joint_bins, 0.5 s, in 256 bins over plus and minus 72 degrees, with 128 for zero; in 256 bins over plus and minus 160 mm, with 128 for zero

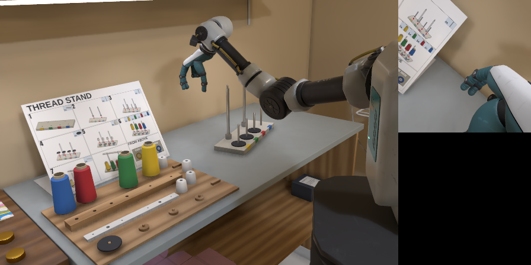R joints 61 39 70 21 -95 5, 569 -564 249, -1 0 -100, 91 -41 0, 70, tips 15 4 125, 24 89 126, 6 90 126, -10 40 66, -21 39 60. Torso joints 332. Base. Camera 192 614 523, 28 -90 -34, -96 -28 -5

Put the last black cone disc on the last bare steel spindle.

131 106 129 135 125 102 187 128 128 128 128 128 128 128 128 128 128 128 128 128 128 128 128 128 128 128
